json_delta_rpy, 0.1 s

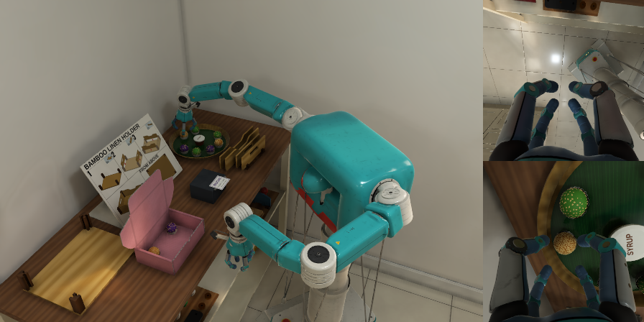R 330 -845 69, 4 -25 -97, 38 90 -22, 56, tips 0 -35 123, 35 0 123, 0 35 123, -34 0 123. L 458 75 98, 0 0 -100, 0 -100 0, 26, tips 0 20 123, 19 0 123, 0 -19 123, -19 0 123. Base. Camera 861 974 1261, -34 -73 -60, -90 43 -2

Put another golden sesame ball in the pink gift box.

{"right": {"position": {"x": 0.2, "y": -2.4, "z": -11.8}}, "left": {"grip": 0.21}}
